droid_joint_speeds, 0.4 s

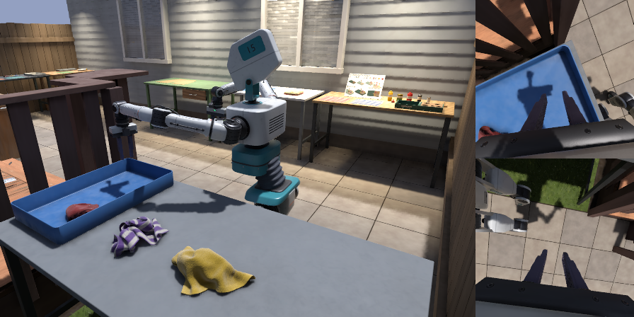R joints 125 42 -116 114 -68 77 -25, 412 -170 159, 5 2 -100, 100 0 5, 39. L joints 104 31 -110 42 -73 90 -9, 622 357 145, 2 0 -100, -31 -95 -1, 40. Torso joints 307. Base. Camera -681 1386 739, 48 -80 -37, -86 -52 -1

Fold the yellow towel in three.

[0.00, 0.00, 0.00, 0.00, 0.00, 0.00, 0.01, 0.70, 0.01, 0.02, 0.00, 0.03, 0.00, 0.00, 0.01, 0.69, 0.000, 0.011, 0.000, 0.273]
